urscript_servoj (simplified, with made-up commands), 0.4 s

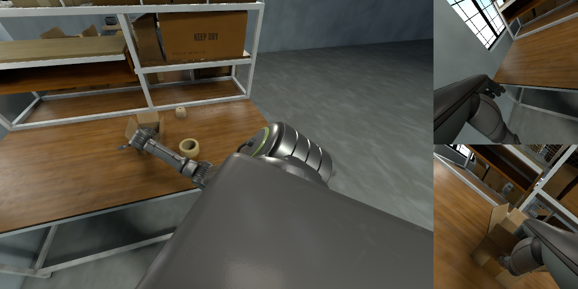R joints 27 16 85 -20 -73 44, 766 -425 88, 20 -17 -96, 75 -60 26, 0, tips 18 47 147, 25 64 149, 5 62 148, -15 59 145, -33 61 130. L joints 42 18 103 15 -105 14, 729 266 268, 0 0 -100, -100 0 0, 114, tips 18 13 147, 25 -124 148, 5 -124 149, -15 -125 145, -33 -123 122. Torso joints 814. Camera 98 -70 744, 35 -60 -72, -86 -50 0
right: servoj([0.4788, 0.2736, 1.4769, -0.3410, -1.2681, 0.7744])
right: rq_move(255)
right: set_thumb([0.018, 0.047, 0.147])
right: set_index([0.025, 0.064, 0.149])
right: set_middle([0.005, 0.062, 0.148])
right: set_ring([-0.015, 0.059, 0.145])
right: set_little([-0.033, 0.061, 0.130])
left: servoj([0.7266, 0.3083, 1.7897, 0.2544, -1.8374, 0.2517])
left: rq_move(0)
left: set_thumb([0.018, 0.013, 0.147])
left: set_index([0.025, -0.124, 0.148])
left: set_middle([0.005, -0.124, 0.149])
left: set_ring([-0.015, -0.125, 0.145])
left: set_little([-0.033, -0.123, 0.122])
set_torso([0.814])

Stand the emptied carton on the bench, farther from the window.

right: servoj([0.4946, 0.2877, 1.5099, -0.3232, -1.3134, 0.7571])
right: rq_move(254)
right: set_thumb([0.020, 0.061, 0.142])
right: set_index([0.024, 0.054, 0.145])
right: set_middle([0.005, 0.060, 0.147])
right: set_ring([-0.015, 0.057, 0.144])
right: set_little([-0.033, 0.062, 0.130])
